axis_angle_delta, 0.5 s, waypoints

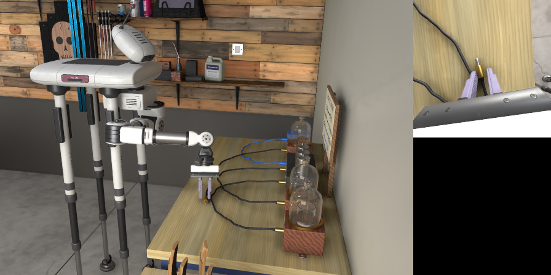R 595 -392 20, 7 -37 -93, -99 -12 -3, 23. Base. Camera 882 -1732 728, -19 93 -32, 98 21 1

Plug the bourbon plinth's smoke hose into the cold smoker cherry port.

position: -0.1 0.0 -0.6; rotation: 0.34 0.94 0.05 0.7; gripper: 0.0
base: 0.0 0.0 0.0
